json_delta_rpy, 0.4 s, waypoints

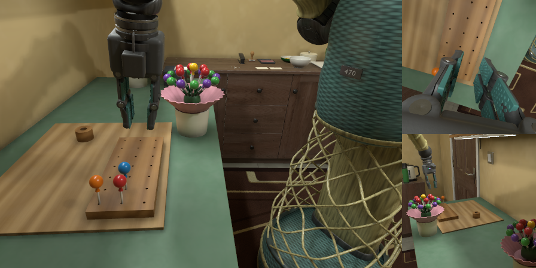R 789 -43 191, 0 -18 -98, -89 45 -8, 29. Camera 917 392 380, -46 -76 -46, -86 51 2

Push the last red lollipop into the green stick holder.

{"arm": {"position": {"x": 57.0, "y": 33.6, "z": -51.5}, "rotation": {"roll": 9.8, "pitch": -5.9, "yaw": 0.4}}}
